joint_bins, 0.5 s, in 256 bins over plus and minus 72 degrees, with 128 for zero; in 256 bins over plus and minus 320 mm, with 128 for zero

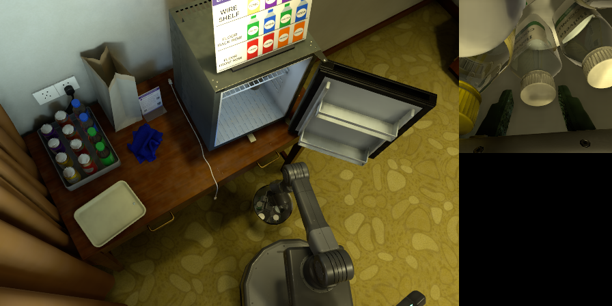R joints -9 111 52 76 21 -135, 499 136 158, 12 37 -92, -95 31 0, 51. Torso joints 270. Base. Camera -70 536 2343, 38 -10 -92, -6 -99 9

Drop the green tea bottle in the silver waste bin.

129 124 134 131 128 123 119 128 128 128 128
